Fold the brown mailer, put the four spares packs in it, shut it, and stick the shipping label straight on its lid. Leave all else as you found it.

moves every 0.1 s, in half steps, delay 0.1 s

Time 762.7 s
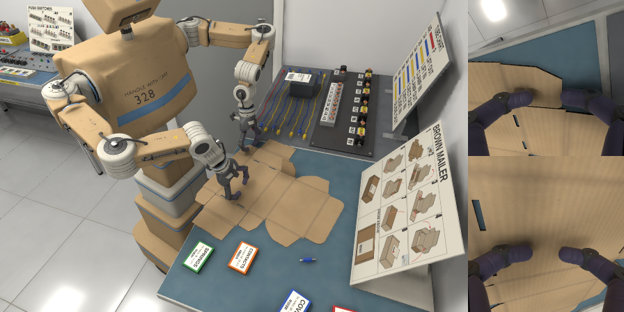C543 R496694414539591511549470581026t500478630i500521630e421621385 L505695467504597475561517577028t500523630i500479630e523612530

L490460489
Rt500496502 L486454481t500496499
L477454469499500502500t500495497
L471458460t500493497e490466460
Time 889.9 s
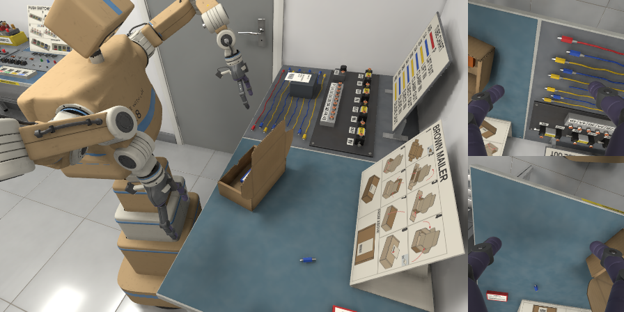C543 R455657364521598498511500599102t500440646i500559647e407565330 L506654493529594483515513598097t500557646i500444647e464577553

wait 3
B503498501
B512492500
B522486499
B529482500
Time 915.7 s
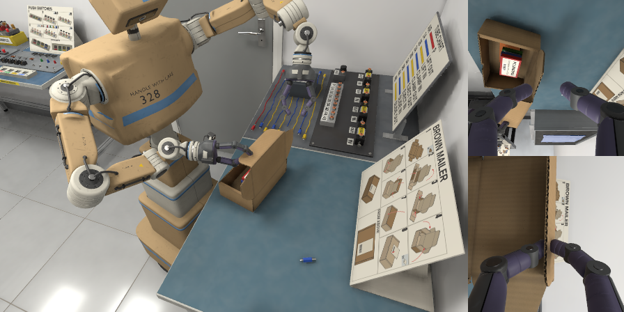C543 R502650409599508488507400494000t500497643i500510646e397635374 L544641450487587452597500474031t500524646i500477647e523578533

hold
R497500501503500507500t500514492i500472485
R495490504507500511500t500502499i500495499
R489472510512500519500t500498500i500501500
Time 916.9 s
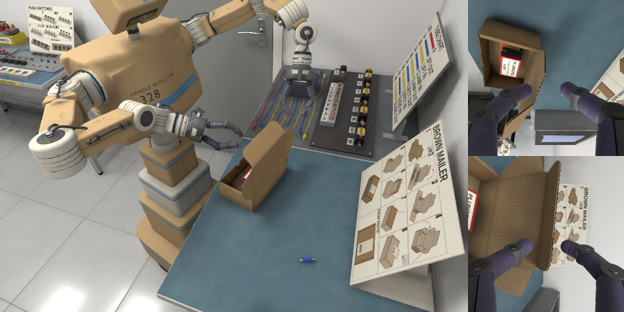C543 R494637412593537494536408486031t500477646i500525646e397599369 L544641450487587452597500474031t500524646i500477647e523578533

R484486480477482526500t500499500
R484486480477482526500
R484486480476482523500
R484486480477484521500
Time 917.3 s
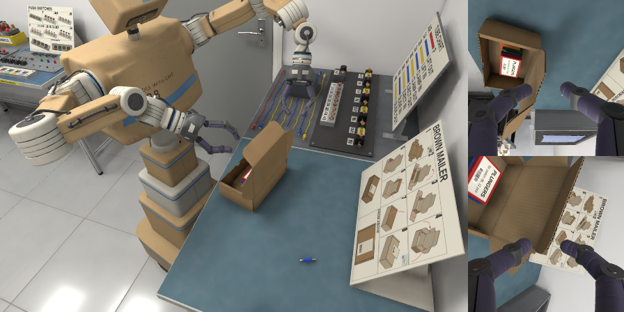C543 R490635407585553498553415508032t500476646i500524646e393589369 L544641449487587452597500474031t500524646i500477647e523578533

R484486480476482523500
R485486483478482524500
R483486482476484523500
R484486480477484521500
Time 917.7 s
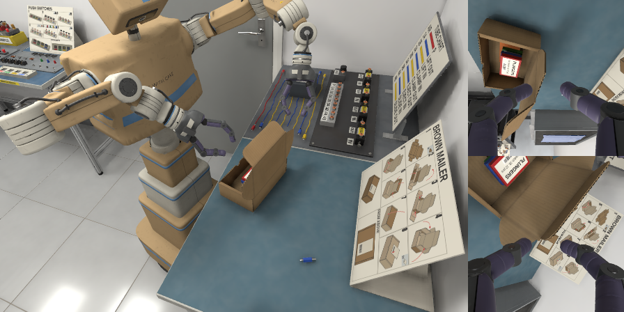C543 R487633403575566499563428529032t500475646i500524646e391582371 L544641449487587452597500474031t500524646i500477647e523578533

R486488481477480521500
R490492482478478517500e506476513
R495498482479474510500
R499502483482470505500
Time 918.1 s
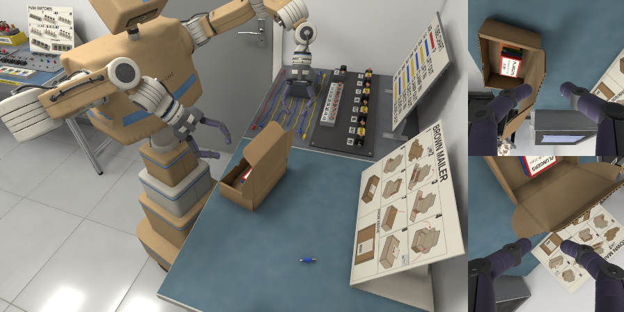C543 R484631398566575497566444550032t500475646i500524646e392577373 L544641449487587452597500474031t500524646i500477647e523578533

R502506485485468502500
R503506483486468500500
R502506485486468500500
R504506486486466500500
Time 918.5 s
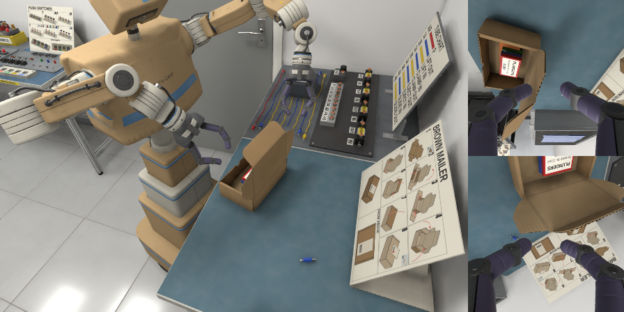C543 R485633394564577503553453571032t500475646i500524646e390578372 L544641449487587452597500474031t500524646i500477647e523578533

R504506486484466499500
R502504485484468499500
R502504485486468500500
R504506486486468500500
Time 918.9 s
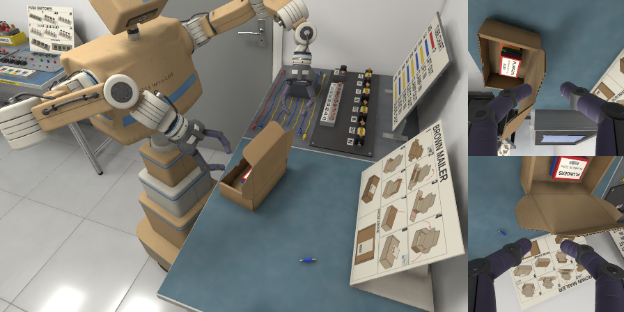C543 R486634391562578510533463587032t500475646i500524646e389580371 L544641449487587452597500474031t500524646i500477647e523578533

R504506486486466500500
R504506486486466500500
R504506486486468500500
R504504486484468499500
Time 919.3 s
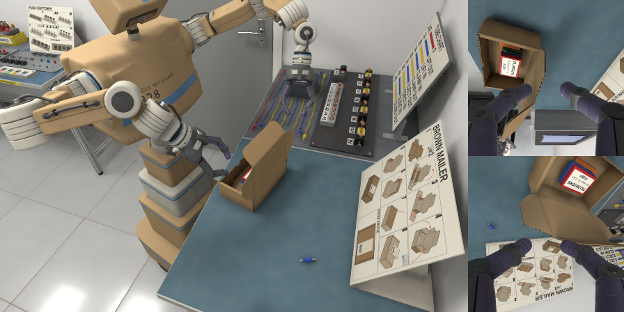C543 R487636388558580517510472596032t500475646i500524646e391581371 L544641449487587452597500474031t500524646i500477647e523578533

R504504486484466499500e523488512
R504504486486468500500
R504504486486468500500
R504506486483466501500
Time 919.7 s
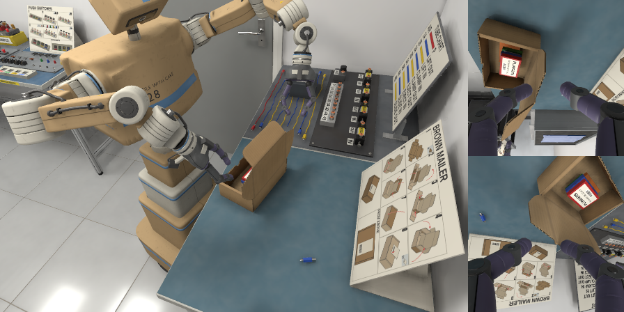C543 R488638384553582522486483598032t500475646i500524646e394579373 L544641449487587452597500474031t500524646i500477647e523578533

R504506486483468501500
R504506486486468500500
R504506486486468500500
R504506486486468500500
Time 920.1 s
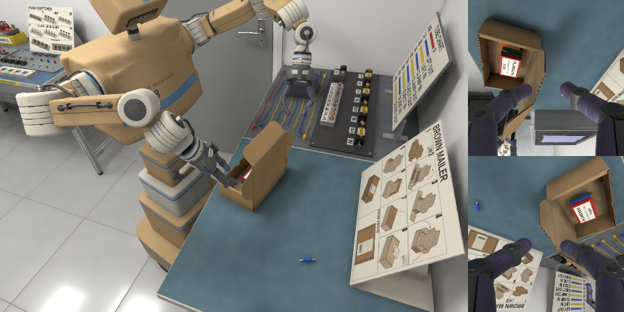C543 R490640381547585525462494592032t500475646i500524646e400578376 L544641449487587452597500474031t500524646i500477647e523578533

R503502492491480499500
hold
hold
hold
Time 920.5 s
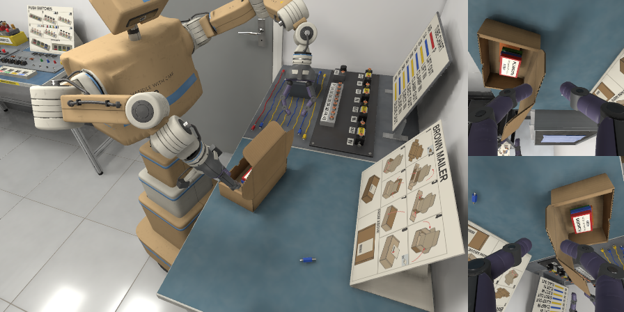C543 R491641379543586527448500585032t500475646i500524646e404577379 L544641449487587452597500474031t500524646i500477647e523578533

R507520511 L490520489
R518542521 L484544476
R524554525 L483554470
R523552524 L485552471
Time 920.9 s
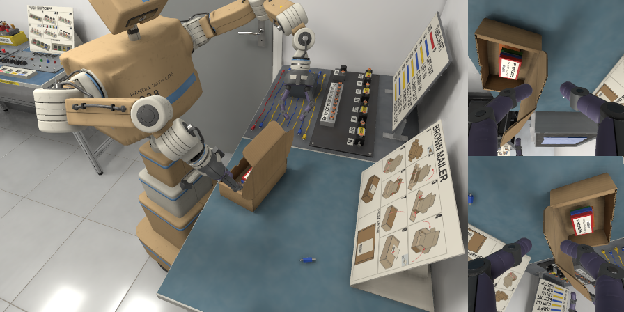C543 R493646381543586526448500586032t500475646i500524646e406579378 L542646447487587452597500474031t500524646i500477647e523581531

R522550526 L482550472
R518546523 L482546477
R508528517498502499500 L485528486498498499500
R499508509498504499500 L491508499498496499500
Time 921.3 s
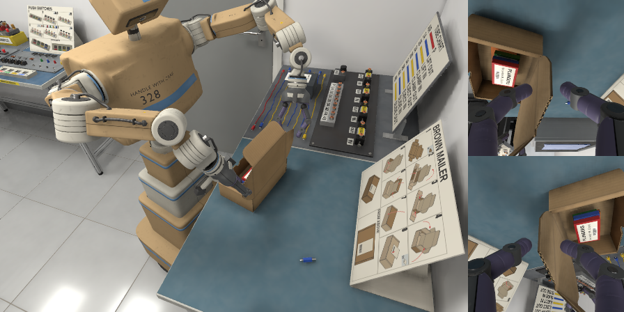C543 R498657386543586526448499586032t500475646i500524646e412586379 L539658440487587452597500474031t500524646i500477647e524588526

hold
hold
hold
hold
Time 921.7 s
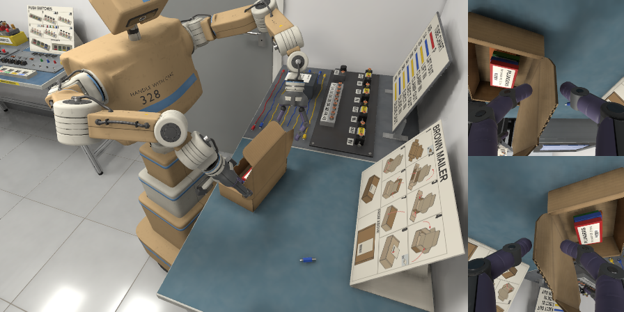C543 R498659386544586525450500586032t500475646i500524646e411587379 L538659440488587451597500476031t500524646i500477647e525588526

Rt500505500i500495500 Lt500494500i500505500
hold
Rt500505500 Lt500494500i500506500
Rt500505500i500495500 Lt500494500i500506500
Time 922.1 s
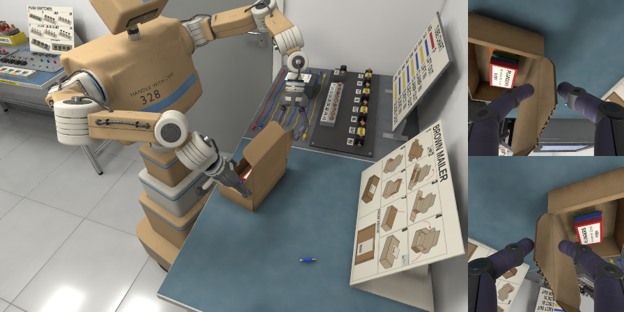C543 R498659386544586525450500586025t500479646i500521646e411587379 L539659440488587451597500476024t500520646i500480647e525588526

Rt500505500 Lt500494500i500506500
Rt500505500i500495500 Lt500494500i500506500
Rt500505500i500495500 Lt500494500i500506500
Rt500505500i500495500 Lt500494500i500506500
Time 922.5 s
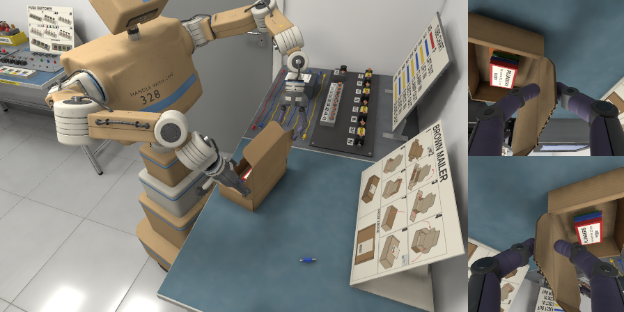C543 R498659386544586525450500586015t500485646i500516646e411587379 L539659440488587451597500476010t500513646i500486647e525588526

Rt500505500i500495500 Lt500496500i500506500
Rt500505500i500495500 Lt500500499i500506500
Rt500500499i500495500 Lt500495498i500506497
Rt500499500i500495500 Lt500490495i500512493
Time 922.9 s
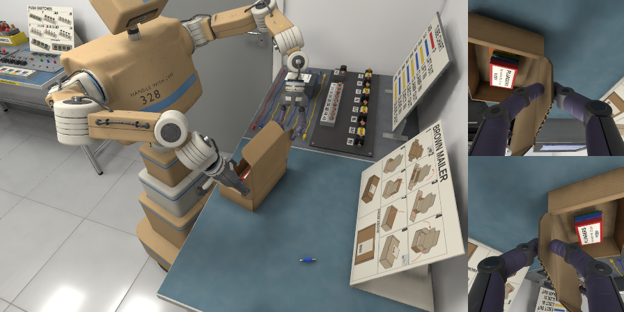C543 R498659386544586525450500586003t500490646i500510647e411587379 L539659440488587451597500476002t500509647i500491648e525588526

Rt500504499i500497499 Lt500485493i500518490
Rt500510497i500491496
Rt500515494i500485492
Rt500514493i500482490 Li500518491
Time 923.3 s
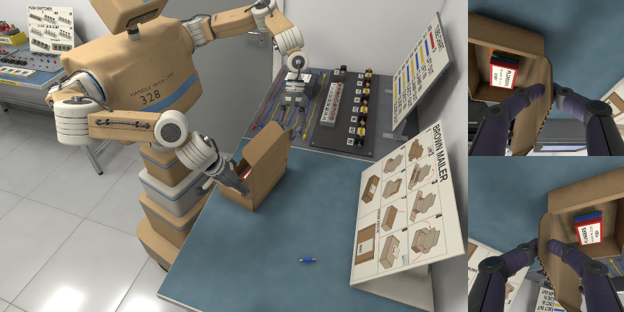C543 R498659386544586525450500586000t500491646i500508647e411587379 L539659440488587451597500476000t500507646i500492646e525588526

R495498504500502500500t500514493i500481490 L496496502500496500500e496492495
R490498512500514500500 L487498506500486500500e500494507
R485498519500526500500t500513494i500482491 L476498511500474500500
R485496524500532500500 L473496509500470500500
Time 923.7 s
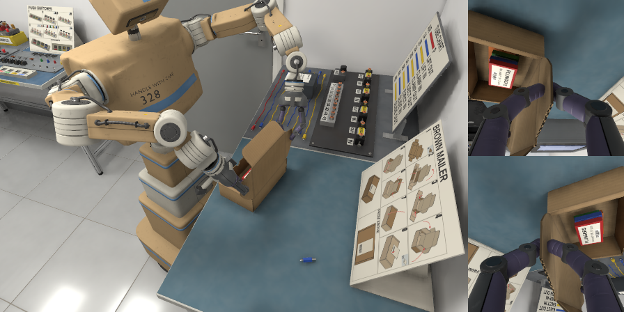C543 R498659387544587523453500588000t500493646i500507646e410587378 L538659440490587451598500480000t500507646i500492646e525587527

R487496525500532500500 L473496504500468500500
R493498526501530498500e499492502 L474498500500468500500
R497498527503530499500e510496506 L472498496500470500500
R499498528503532499500e515498510 L472496492497470501500
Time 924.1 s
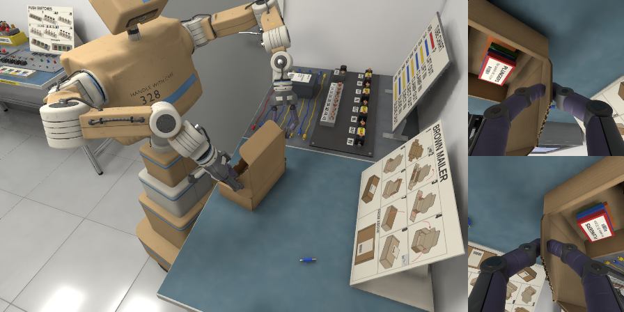C543 R495659391549587512475501597000t500493646i500507646e406586376 L534659442502587450600500504000t500508646i500493646e526587531

R502498527500530500500e520498513 L475496491497470501500
R502498527500530500500e527498517 L476498489500470500500
R504498527500530500500 L477498488500470500500
R507498526500530500500 L477496483500470500500
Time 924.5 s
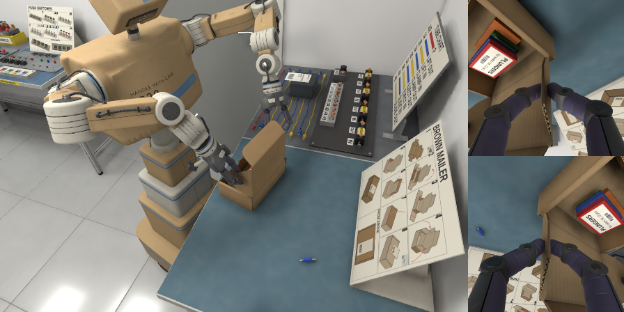C543 R495659395550587501499500600000t500493646i500507646e409585378 L529659441513587452596500527000t500507646i500493646e524586527

R511498524501530498500 L480498483500470500500
R508500524500526493500 L479500484495474497500
R504504524498520489500 L476502489490478494500
R492510523495512482500 L474510500484488492500
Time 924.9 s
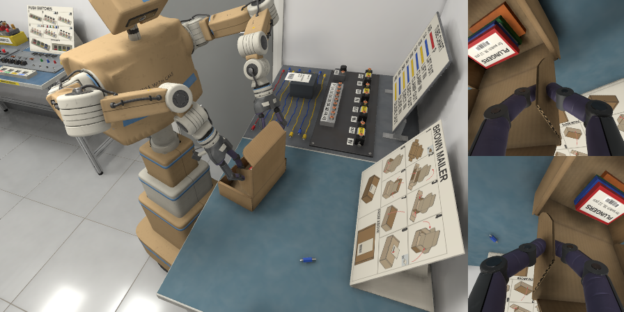C543 R497659399551586489520500598000t500493646i500507646e415584382 L526659438525586455588500547000t500508646i500493646e521585520

R483516523494504475500 L473516509479498489500
R478522524494500472500 L473522516476502485500
R477526521494498472500 L471526515476502485500
R477532521494498472500 L471530515475502487500
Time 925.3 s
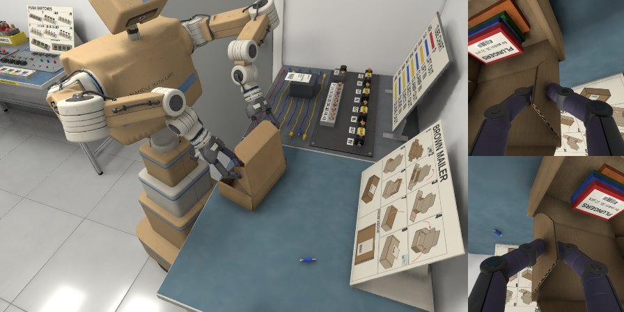C543 R494662402563576482526500596000t500493646i500508647e414587380 L522662440534576445585499552000t500507645i500493647e523588522

R480532520494498475500e497544486 L475532513477502488500
R484534518493498477500e499550487 L478534512479502489500
R487534518495498478500e489558484 L480534509480502487500e508554505
R491534518497496479500e481556481 L480534506481504488500t500489495i500519489e510546511
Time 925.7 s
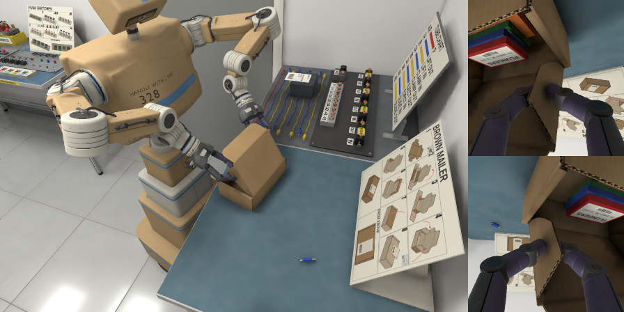C543 R490668406576562479526500597000t500494645i500508647e413596377 L518668443541562433585500552000t500507645i500492647e526597523

R492526509496498483500t500511495i500480489e478544482 L485528505486502491500
R493514503496500491500e486526489 L494514506492500495500
Le501508510
hold
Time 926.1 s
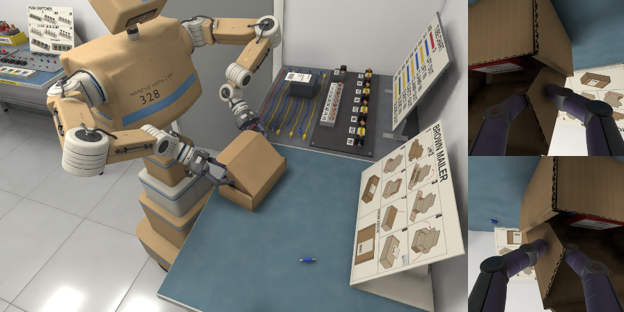C543 R488673407583551478526500597000t500494645i500509647e409605374 L516673444545551427585500552000t500506644i500491647e527604525

hold
hold
R495500508502502501500t500508497i500484492
R490500512500506500500t500503499i500494498
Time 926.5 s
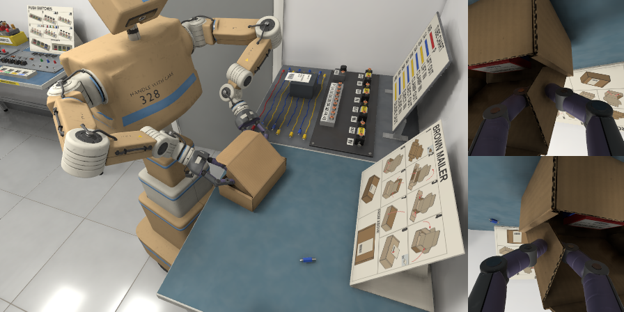C543 R488673407583551478526500597000t500494645i500509647e409605374 L516673444545551427585500552000t500506644i500492647e527605526

Rt500499500i500501500
R494498510t500497500i500503500
R480498516501492503500t500496499i500505499 Lt500490497i500520489
R466500521501484503500t500484499i500516499
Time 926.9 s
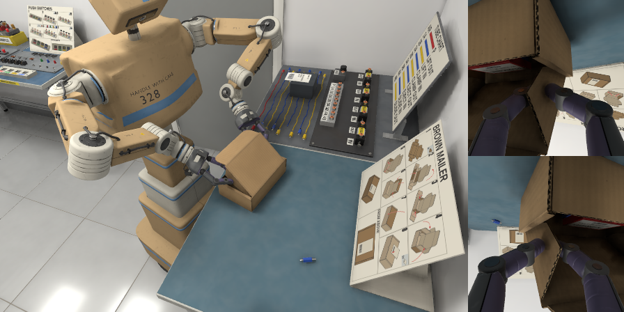C543 R487673408583551475529500596003t500490646i500510647e410609374 L516673444545551427585500552000t500506644i500492647e527605526

R459498516502478501500t500478499i500518500e464468482 Le501500498
R458492507501474498500t500479499i500514500 L495500497502500501500
R459480486500472500500t500490499e410492462 Li500521488
R454474461498470506500t500501501e377468462
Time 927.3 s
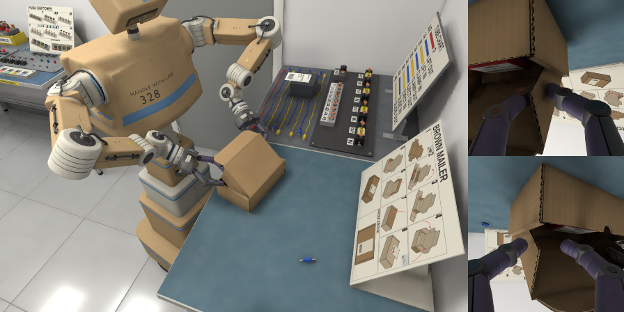C543 R479673412584553488514500599042t500468645i500526647e402604370 L516673444545551427585500552000t500506645i500492647e527605526

R453468458499468513500t500506501e384440478
R464464470498472522500e427420499
R477460481495476530500e470418514
R486458484495480535500e488424519
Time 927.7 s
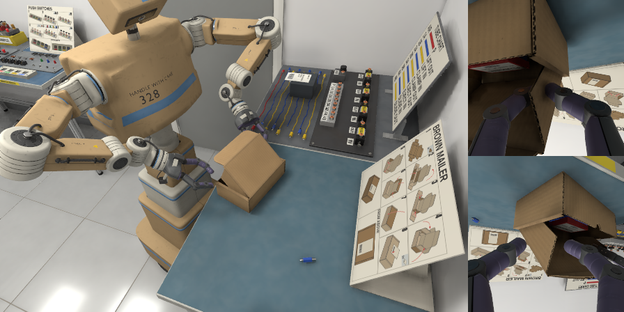C543 R470667405580559505492501600042t500470646i500529647e381594366 L516673444545551427585500552000t500506645i500492647e527605526

R488458485495482535500e499436521 L499500502
R488456485493482533500e506446520
R495456490494480532500e519456519
R502456497494478532500e533464519
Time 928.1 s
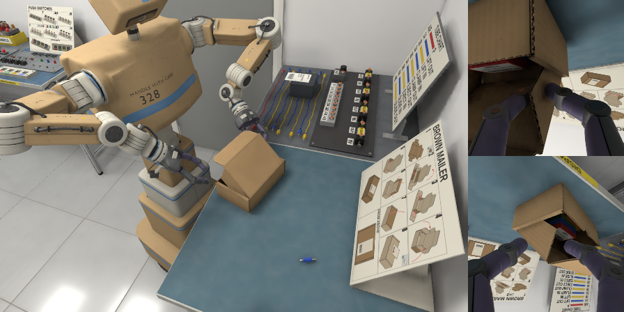C543 R467659402563576513477502597042t500471646i500529647e378581369 L516673444545551427585500552000t500506645i500492647e527606526

R520456510499476528500
R546456532505472522500
R567460547508470517500
R576466555508472514500
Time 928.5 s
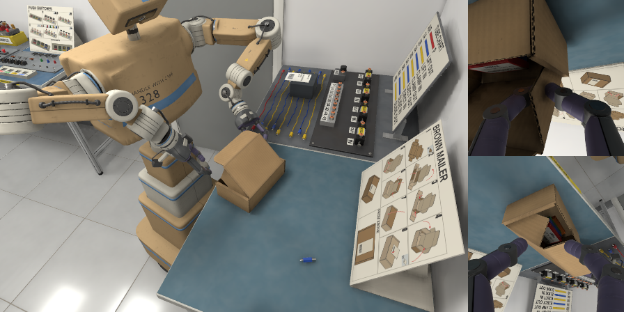C543 R471650405544587524459496591042t500471646i500529647e388573374 L516673444545551427585500552000t500506645i500492647e527606526

R575476562508476510500
R573490568506484506500
R567512571503490502500
R556534569
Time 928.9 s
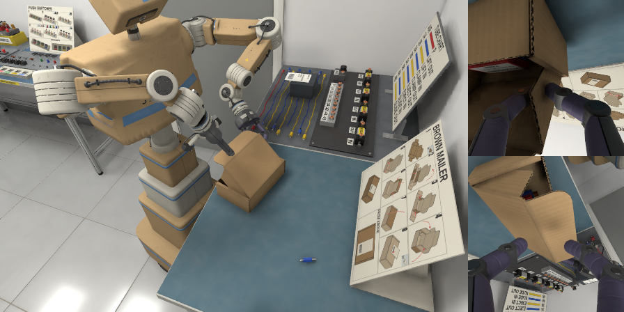C543 R488646418531588535444487582042t500471646i500529647e409572385 L516673444545551427585500552000t500506645i500492647e527606526

R538544552501500498500e552526530
R513542525501502498500
R496532507
hold
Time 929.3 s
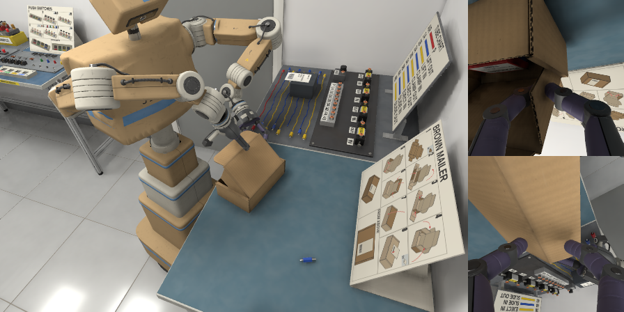C543 R497654430529588537443485581042t500471646i500529647e421577391 L516673444545551427585500552000t500506645i500492647e527606526

hold
hold
R497498501
L494500498500502500500t500496498i500511495
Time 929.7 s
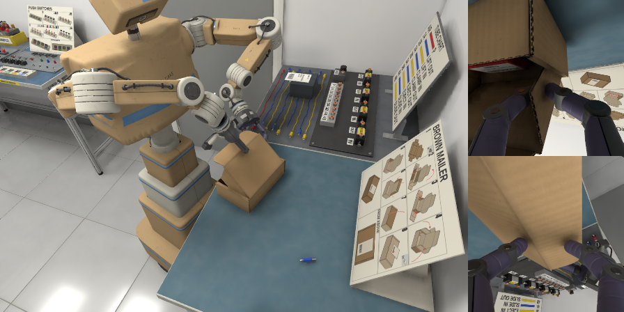C543 R496656429530588537443486581042t500471646i500529647e421578390 L516673444545551427585500552000t500506645i500492647e527606526

L492502497500506500500t500501500i500501500
L492500497502508501500t500502500i500498500
L494498498t500503500i500496500
L489498507500506500500t500510500i500490499
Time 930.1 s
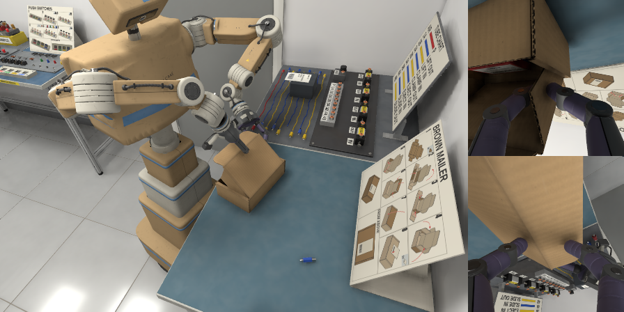C543 R496656429530588537443486581042t500471646i500529647e421578390 L515673444542551425587500550001t500508646i500491647e527604527

L475498520500512500500t500524499i500478499e506498528
Re505502503 L471496534500520500500t500525499i500482500e514508556
L479492541500528500500t500514500e516520586
L501484550502532501500t500501500e517508619
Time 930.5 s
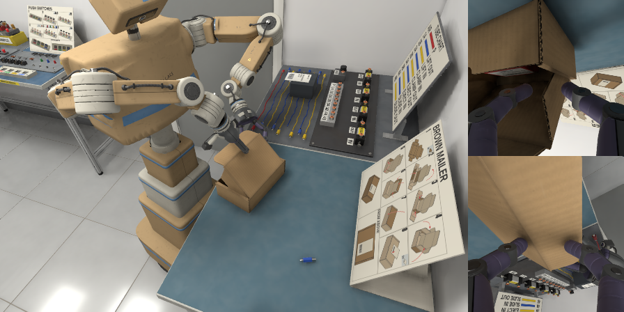C543 R496656429530588537443486581042t500471646i500529647e421578390 L511674448536552423591500542040t500530646i500474646e529604533

L530474561507530504500e502480643
L542470560515524510500e489456621
L543474544524512518500e486440567
L542478527532502520500e489440514
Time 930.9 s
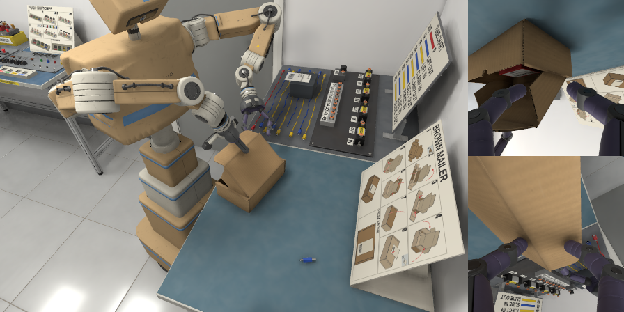C543 R496656429530588537443486581042t500471646i500529647e420578390 L514670458519556419597501524046t500532646i500470647e530601559

L543474518534496521500e492448495
L548476507534492524500e496458473
L556482486532492525500e498462444
L563488460527492524500
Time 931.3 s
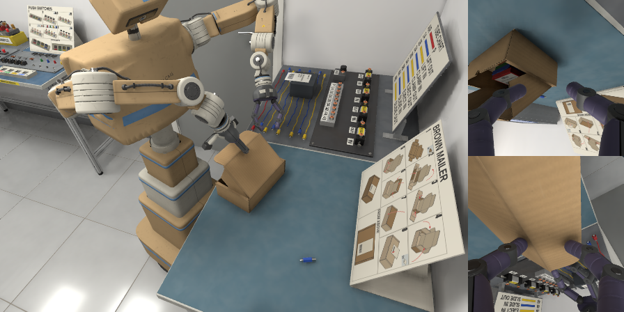C543 R496656429530588537443486581042t500471646i500529647e420578390 L525665464507575434596513524046t500532646i500470647e528590560

L570496438524490525500
L569500425520490525500
L560504420517492522500
L539508416513492517500
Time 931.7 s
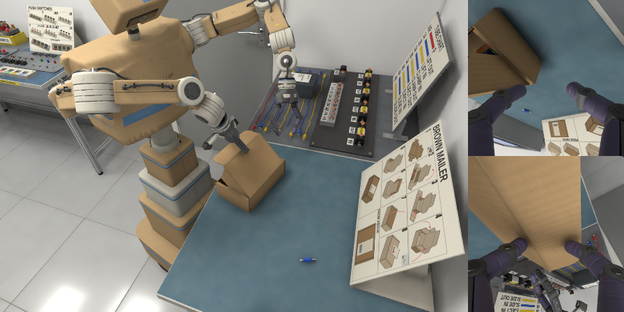C543 R496656429530588537443486581042t500471646i500529647e420578390 L539665452494586449591526533046t500532646i500470647e527587539

Ri500499500 L506516409508494510500
L476522407504496505500
L458528409
L448536417
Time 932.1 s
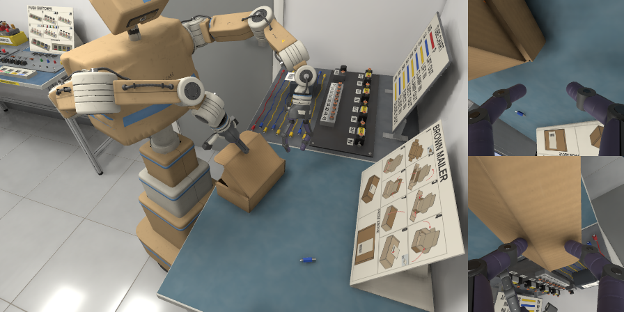C543 R496656429530588537443486581042t500471646i500529647e420578391 L542669433486588455586533538046t500532646i500470647e520594512

L442548430
R494500498495500497500 L449548453
R488504493481500488500 L466534486
R486508491474500481500 L482516505
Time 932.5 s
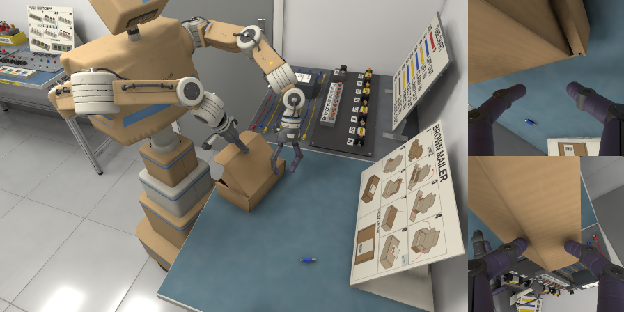C543 R496656429531588536443487581042t500471646i500529647e420577390 L531679417486588455586533539046t500532646i500470647e511603498

R490510496469500478500 L492506509
R496512500469500478500i500499500
R499514502473502478500
R500514500478502482500
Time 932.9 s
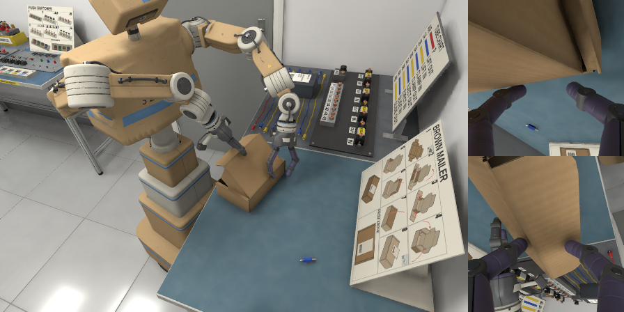C543 R494659427544588517443513581042t500471646i500529647e418574391 L529681417487588455586532539046t500532646i500470647e512604499

R504514498484500488500i500498500
R506514494491500492500
R507514493
R510514492
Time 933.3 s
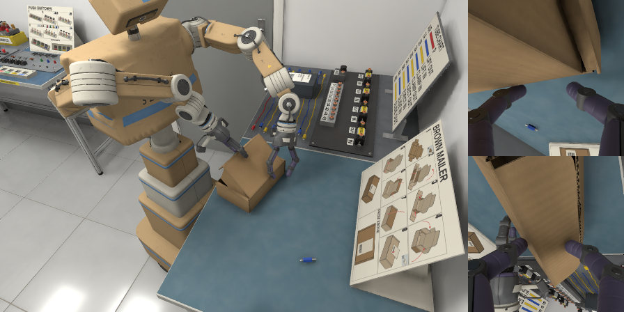C543 R495662427553584507445528579042t500471646i500530647e420574393 L529681418487588455586532539046t500532646i500470647e512604499

R510514492502500504500i500497500
R506512494504500505500
R502506497503500502500
Ri500496500
